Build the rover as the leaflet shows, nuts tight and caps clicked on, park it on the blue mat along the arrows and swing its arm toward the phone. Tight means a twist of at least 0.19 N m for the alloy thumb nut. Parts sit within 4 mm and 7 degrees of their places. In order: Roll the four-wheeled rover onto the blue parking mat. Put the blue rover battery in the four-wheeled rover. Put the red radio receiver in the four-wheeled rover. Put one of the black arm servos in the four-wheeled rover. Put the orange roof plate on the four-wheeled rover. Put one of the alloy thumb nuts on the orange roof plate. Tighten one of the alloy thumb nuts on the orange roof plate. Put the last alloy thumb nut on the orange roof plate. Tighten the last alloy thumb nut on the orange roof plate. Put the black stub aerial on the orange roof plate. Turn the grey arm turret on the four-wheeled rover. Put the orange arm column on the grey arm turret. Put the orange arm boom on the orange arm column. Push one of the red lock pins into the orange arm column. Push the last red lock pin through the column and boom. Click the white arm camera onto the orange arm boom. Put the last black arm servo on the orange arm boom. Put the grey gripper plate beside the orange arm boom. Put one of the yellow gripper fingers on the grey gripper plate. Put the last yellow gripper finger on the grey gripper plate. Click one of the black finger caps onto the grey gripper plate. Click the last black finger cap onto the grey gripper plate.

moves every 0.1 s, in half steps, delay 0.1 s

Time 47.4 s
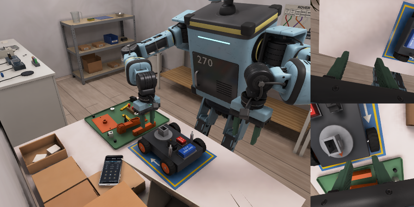C531 R481649452499600499421498439040e464591530 L569619390500600500435500576055e645569381

R403526579
R403526579500502500500
R403526579500504500500
R403526579
R404526577500502500500
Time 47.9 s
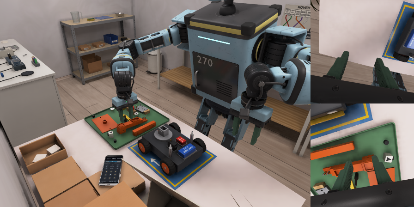C531 R457655471499600500420499440040e460592548 L569619390500600500435500576055e645569381

R403526579500502500500
R406526577
R415528570500502500500
R427530558
R452534537
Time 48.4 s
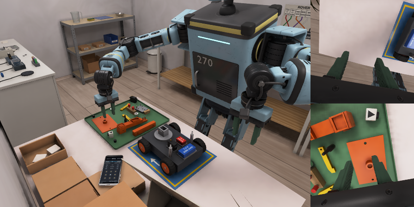C531 R431662492499600500419499442040e459592562 L569619390500600500435500576055e645569381

R479534517
R493522505
hold
hold
hold
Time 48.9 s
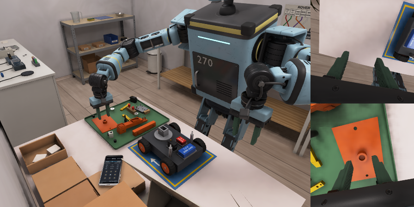C531 R424669497499600500419499442040e460594563 L569619390500600500435500576055e645569381

R502516500502502500500
R502534500
R502542500
R498536500
R498522500
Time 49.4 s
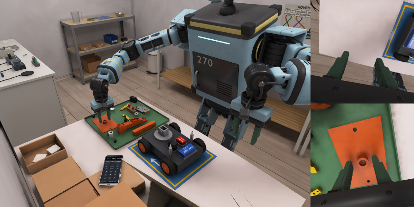C531 R425675497499600501418500443040e461596561 L569619390500600500435500576055e645569381

hold
hold
R500498500500500500460
hold
R500500500
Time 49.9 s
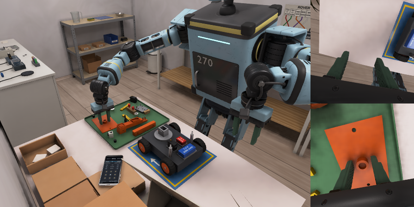C531 R425677497499600501418500443024e461598560 L569619390500600500435500576055e645569381

hold
hold
hold
R500480500500502500500
R500460500500504500500
R500436500500510500500
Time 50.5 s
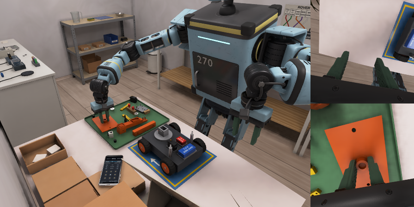C531 R425673497499600501417500444023e460596561 L569619390500600500435500576055e645569381

R504428499500518500500
R518428487500526500500
R539440471500530500500
R564456451500536500500
R586470436500538500500
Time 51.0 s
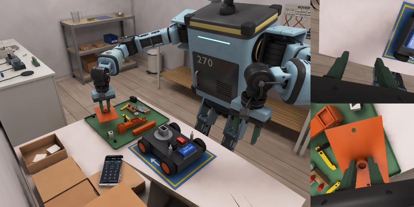C531 R430657493499600501407499463023e459590563 L569619390500600500435500576055e645569381

R597478430500540498500
R598480428498540498500
R598482426498540500500e501504441
R598484428500538500500
R598484428500538500500
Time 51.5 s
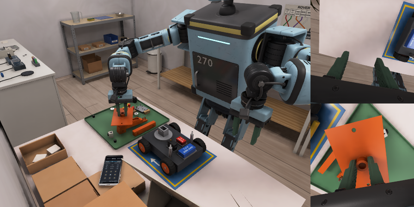C531 R457652474499600500400499499023e459592552 L569619390500600500435500576055e645569381

R598482428500540500500
R598482428500540498500
R598482428498538498500
R598482428498538500500
R598484428500540500500
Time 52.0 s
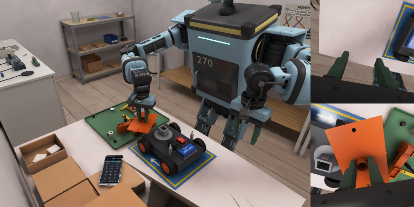C531 R483647454499600500406500534023e464594531 L569619390500600500435500576055e645569381

R596484427500540500500
R598482428500538500500
R595482429498538500500
R593484431498538500500
R580488441500532500500
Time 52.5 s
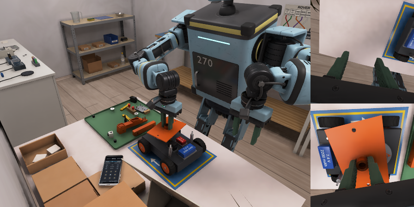C531 R512642433499600500427500568023e481595503 L569619390500600500435500576055e645569381

R564492453500524500500
R539502471498516500500
R520512487498508500500
R507516495
R500514498
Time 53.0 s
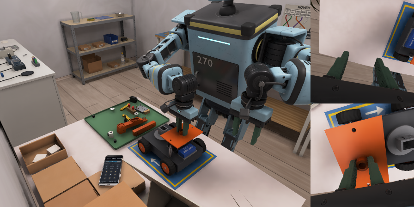C531 R522643426499600499436500577023e489595495 L569619390500600500435500576055e645569381

R500508500500500500500
hold
R500500500
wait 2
R500502500502502498500
R498504500
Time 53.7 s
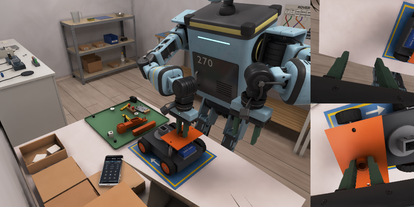C531 R522645426499600500437500578023e489596495 L569619390500600500435500576055e645569381

R498508500
R500510500
R500512500
R500512500
hold
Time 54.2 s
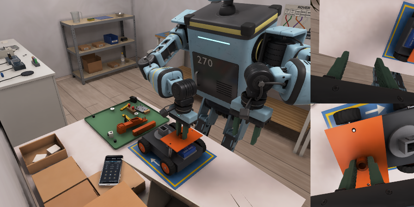C531 R522647426500600500437500578023e490597495 L569619390500600500435500576055e645569381

hold
hold
R502506500
R500514500
R500518500
R500514500
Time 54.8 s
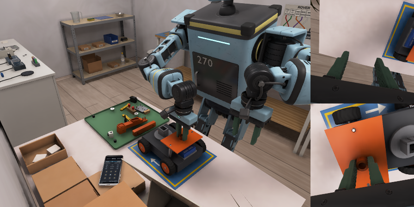C531 R522650426500600500437500578023e490599496 L569619390500600500435500576055e645569381

R500508500
hold
hold
R500504500500500500510
hold
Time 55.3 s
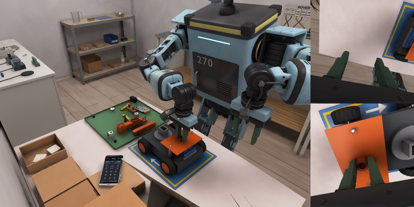C531 R522651426500600500437500578024e490599496 L569619390500600500435500576055e645569381

hold
hold
R500498500
hold
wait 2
R498480502
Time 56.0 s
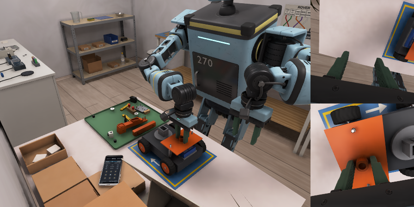C531 R522651426500600500437500578033e490599496 L569619390500600500435500576055e645569381

R495464505500498500500
R483466520500490500500
R466480539500482500508
R444494560500470500500
R430506578500462500500
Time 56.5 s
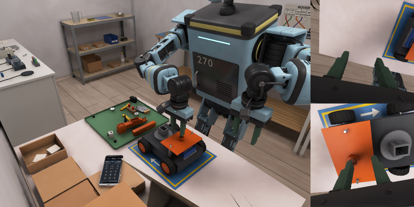C531 R515645434499600500427500569041e481596503 L569619390500600500435500576055e645569381

R422514589500456500500
R419514593500454500500
R419514593502454500500
R419514595502454500500
R417514595502454500500
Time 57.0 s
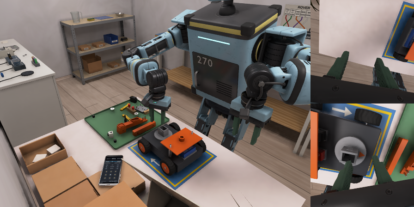C531 R493648458499600500405499533041e465596530 L569619390500600500435500576055e645569381

R417514595500454500500
R417514593500454498500
R417514593502454500500
R417512593500454500500
R417512595500452500500
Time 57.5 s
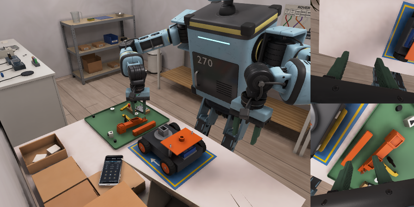C531 R472652481499600500400499494041e459593554 L569619390500600500435500576055e645569381

R417512595500452500500
R417514593502454500500
R417514593500454500500
R417514595500452500500
R417514595500452502500
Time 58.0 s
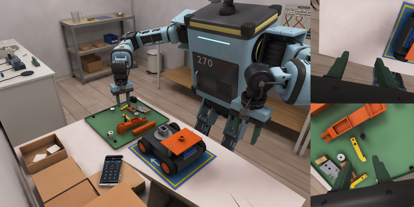C531 R450655507500600500412500452041e461588579 L569619390500600500435500576055e645569381

R418514591500454502500
R429516580500458500500e514482539
R442522564502462500500
R464532539502470502500
R485544520500480500500
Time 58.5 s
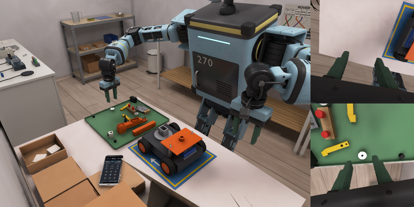C531 R430661528499600500438500421041e466584593 L569619390500600500435500576055e645569381

R495546505500488500500
R498540500
R500524498
R500508500
hold
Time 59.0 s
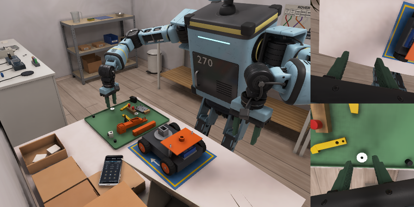C531 R430669529500600500443500418041e465587591 L569619390500600500435500576055e645569381

hold
hold
R500516500498498500500
R500532502
R500540502
R500536500
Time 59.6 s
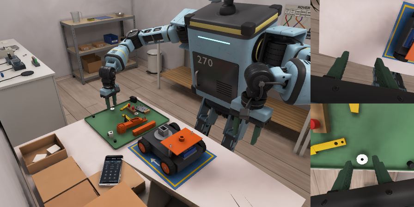C531 R430674529500600500443500418041e465589590 L569619390500600500435500576055e645569381

R500522498
R500508500
hold
R502500500500500500460
hold
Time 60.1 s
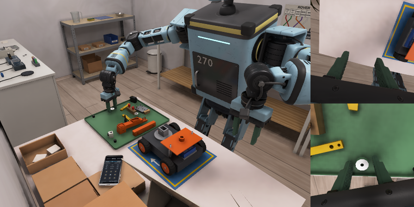C531 R430678529500600500443499418041e465590589 L569619390500600500435500576055e645569381

hold
hold
hold
hold
R498480500500498500500
R500458500500496500500
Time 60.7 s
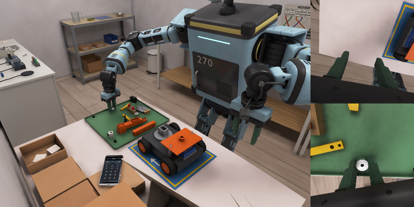C531 R430678529500600500443499418023e465590589 L569619390500600500435500576055e645569381

R502446498500490500500
R509446493500482500500
R526452476500472500500
R549462455500464500500
R570470436502458500500
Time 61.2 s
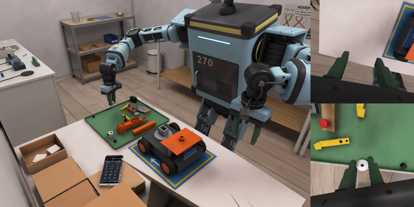C531 R432665527499600499455499411023e466586592 L569619390500600500435500576055e645569381

R584476424502452500500e483500463
R591478417500450500500e481504453
R593478417500450498500e480508442
R593480417500450498500e480510432
R591480417500450500500
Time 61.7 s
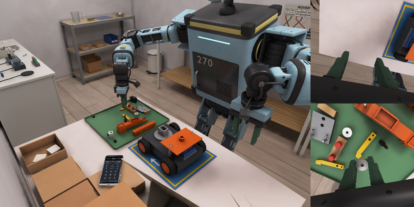C531 R457658505499600500502500400023e461587578 L569619390500600500435500576055e645569381

R591478417500452500500
R593478417500452500500
R593478417500450498500
R593480419500450498500
R591478419500452500500
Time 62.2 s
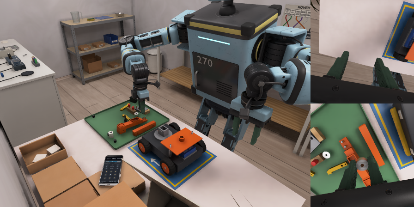C531 R480652485499600500543500410023e458590558 L569619390500600500435500576055e645569381

R591478417500450500500
R591478417500450500500
R591480417500450500500
R591478417500452500500
R593478417498452500500
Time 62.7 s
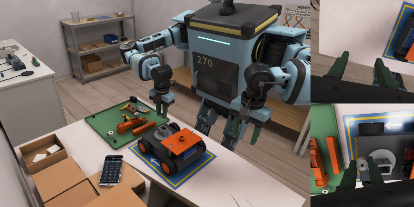C531 R505647462499600500579501439023e464590527 L569619390500600500435500576055e645569381

R591478419498452500500
R588480422500452500500
R577484431500458498500
R563488443498466500500
R540500465498478500500
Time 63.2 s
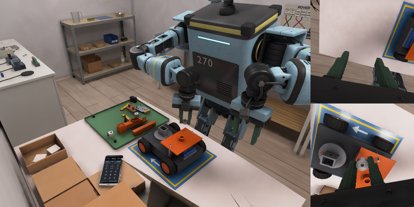C531 R529641441499600501598501478023e480586500 L569619390500600500435500576055e645569381

R519510483498490500500
R505516493
R502516498500498500500
hold
R500502500500500500500
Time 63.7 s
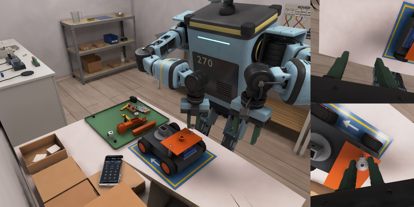C531 R534644436499600500599501489023e486587495 L569619390500600500435500576055e645569381

hold
hold
R498502500
R498504500
R498510500
R498516500
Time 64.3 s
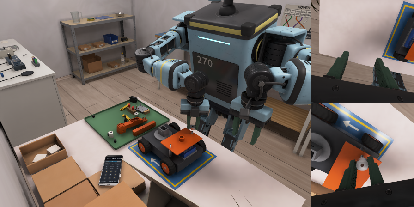C531 R534644436499600500599501489023e486587495 L569619390500600500435500576055e645569381

R500520500
R500518500
R500512500
hold
R500500500
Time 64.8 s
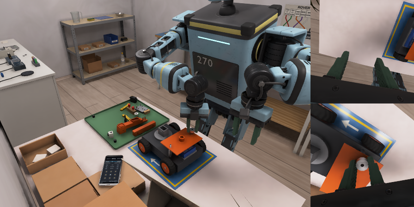C531 R534648436499600500599501489023e486589496 L569619390500600500435500576055e645569381

hold
R500500500
R500506500
R500512500
R500510500
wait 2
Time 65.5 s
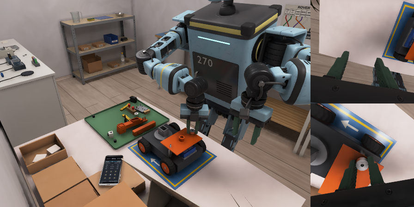C531 R534650436499600500599501489023e486590496 L569619390500600500435500576055e645569381

R498504500500548500500
R498504500500596500500
R498504500500614500500
R498504500500614500500
R498504500500616500500
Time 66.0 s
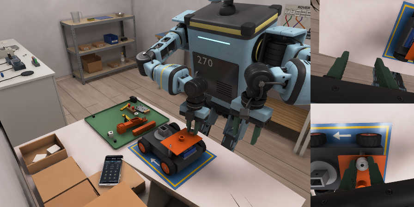C531 R534650436499600500565500424023e487593496 L569619390500600500435500576055e645569381

R498504500500616500500
R498504500500616500500
R498504500500616500500e509530507
R498502500500616500500
R498502500500616500500
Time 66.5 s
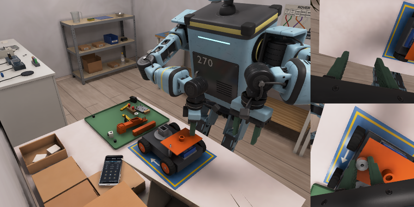C531 R534650436499600500475500403023e488598497 L569619390500600500435500576055e645569381

R498502500500616500500
R498502500500616500500
R498502500500616500500e515534506
R498502500500614500500
R498502500500614500500
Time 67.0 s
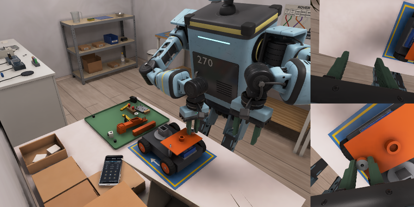C531 R534650436499600500403499477023e491605499 L569619390500600500435500576055e645569381

R498502500500614500500
R498502500500614500500
R498502500500616498500e525538508
R498502500500616498500
R498502500500614500500
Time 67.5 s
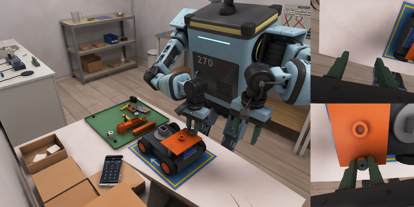C531 R534650436500600500441500581023e498616501 L569619390500600500435500576055e645569381

R498502500500614500500
R498502500500614500500e538536506
R498502500500614500500e534530503
R498502500500606500500e518514503
R498502500500568500500
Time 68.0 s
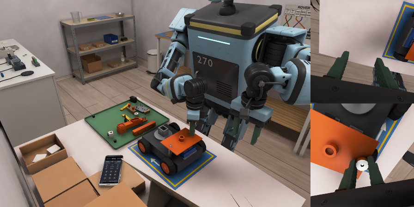C531 R534650436500600500531500595023e505623502 L569619390500600500435500576055e645569381

hold
hold
hold
R498502498500500500510
R498502498500500500508
hold
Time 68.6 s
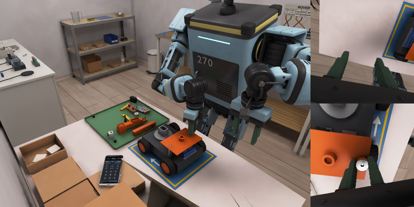C531 R534650436499600500550501586033e506623502 L569619390500600500435500576055e645569381

hold
R502498500500490500500e486490498
R502498500500452500500e447452492
R500500500500410500500e416408483
R498500502500390500500e420390482
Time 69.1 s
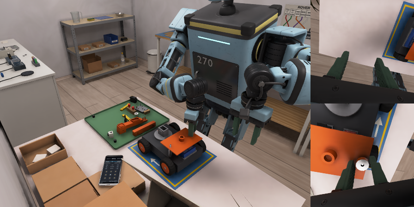C531 R535650436499600500536501593031e501619501 L569619390500600500435500576055e645569381

R498500502502386500500
R500498502500386498500
R502500500500386498500
R500500500500388500500
R502500500500388500500
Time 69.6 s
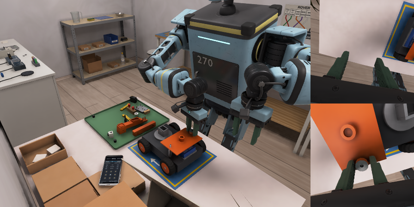C531 R534650436499600500430499572031e489600498 L569619390500600500435500576055e645569381

R502500500500386498500
R500500500500386500500
R498500500500388500500
R500500500500386500500
R500500500500386500500
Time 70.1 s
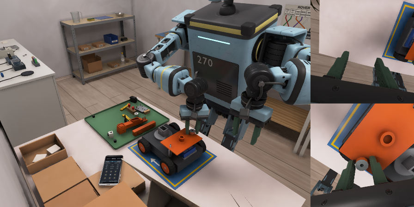C531 R534650436499600500401499485031e487594497 L569619390500600500435500576055e645569381

R502500500500386498500
R500498500500388498500
R500500500500388500500
R500500500498386500500
R500500500500386498500
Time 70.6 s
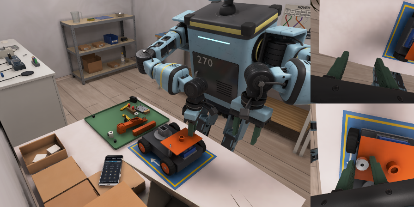C531 R534650436499600500464500407031e486589495 L569619390500600500435500576055e645569381

R500500500500388500500
R500500500500388500500
R500500500500386500500
R500500500500386500500
R500500500500386500500
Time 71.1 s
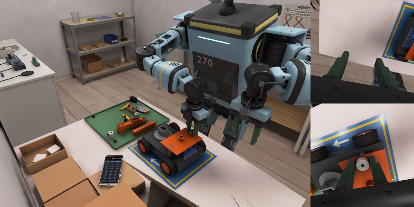C531 R534650436499600500564500423031e486585495 L569619390500600500435500576055e645569381

R500500500500386500500
R500500500500388500500
R500500500500396500469
R500500500500434500500
R500500500500476500500
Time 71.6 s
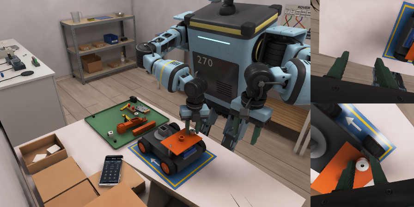C531 R534650436499600500598501522024e486582494 L569619390500600500435500576055e645569381

hold
R500500500500508500500
R500500500500546500500
R500500500500588500500
R500500500500610500500
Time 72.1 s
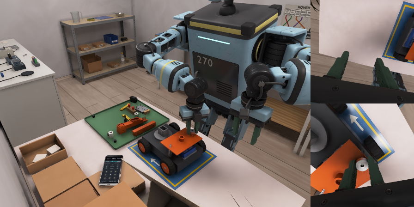C531 R534650436499600500600501503024e486582494 L569619390500600500435500576055e645569381

R500500500500614500500
R500500500500614500500
R500500500500614500500
R498500500500612500500
R498500500500612500500
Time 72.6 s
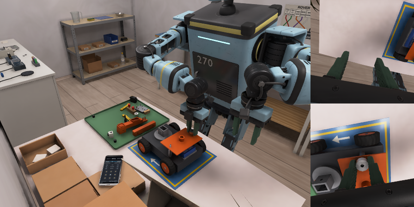C531 R534650436499600500552500415024e486585495 L569619390500600500435500576055e645569381

R498500500500614500500
R498500500500614500500
R498498500500614500500e501522504
R498498500500614500500
R498498500500614500500
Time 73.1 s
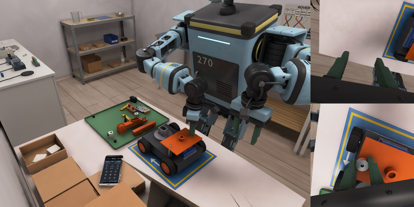C531 R534650436499600500451499413024e486590496 L569619390500600500435500576055e645569381

R498498500500612500500
R500498500500612500500
R500498500500614500500
R500498500500614498500
R500498500500614500500
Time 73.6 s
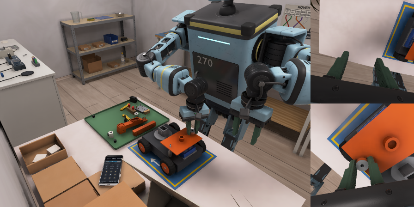C531 R534650436499600500401499489024e487594496 L569619390500600500435500576055e645569381

R500498500500614500500
R500498500500614500500
R500498500500612500500
R500498500500612500500
R500498500500614500500
